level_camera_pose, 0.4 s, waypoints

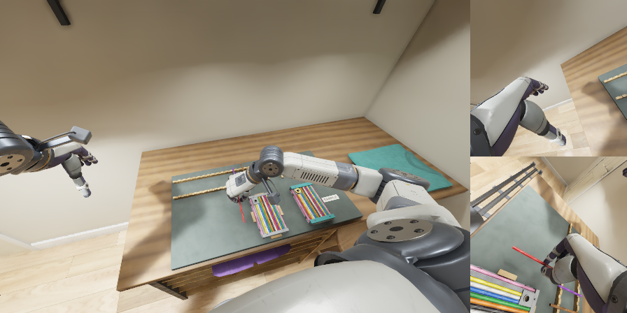R 13 559 326, 6 99 13, -99 8 -15, 0, tips 15 37 124, 16 54 126, 6 43 71, -10 41 63, -21 40 58. L -391 361 284, 0 100 0, 42 0 -91, 96, tips 15 12 123, 21 -106 124, 4 -106 125, -13 -107 122, -28 -104 102. Base. Camera 1429, 0 71 70, 100 0 0
R503640331506599513401508485000t500500500i500500500m500500500r500500500l500500500 L402590321500600500542500409096t500500500i500500500m500500500r500500500l500500500 B500500500

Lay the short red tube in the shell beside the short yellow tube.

R520643325507599515402510485000t500502500i501498499m500500501l501500500
